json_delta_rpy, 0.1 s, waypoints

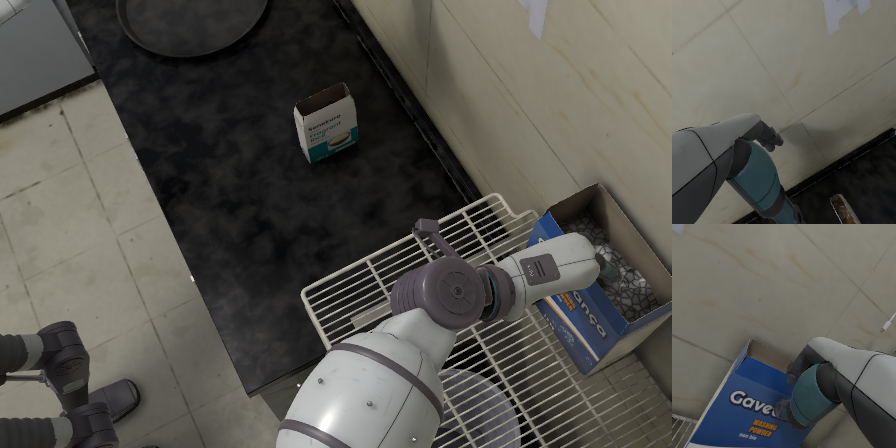R 906 -438 442, 45 -9 -89, 86 -21 46, 2, tips 20 42 153, 30 63 153, 6 66 154. L 833 173 478, 0 0 -100, -100 0 0, 119, tips 21 13 152, 30 -130 154, 6 -130 154. Camera 523 -638 1411, 13 40 -91, 89 -45 -7

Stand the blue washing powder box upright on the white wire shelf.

{"right": {"position": {"x": -0.3, "y": -0.1, "z": -0.9}, "rotation": {"roll": 0.0, "pitch": -0.9, "yaw": -0.1}, "thumb": {"thumb_x": -0.1, "thumb_y": -1.0, "thumb_z": 0.0}, "index": {"index_x": 0.2, "index_y": 1.0, "index_z": 0.1}, "middle": {"middle_x": 1.0, "middle_y": 0.0, "middle_z": 0.0}}, "left": {"position": {"x": 0.1, "y": 0.2, "z": -0.5}}}
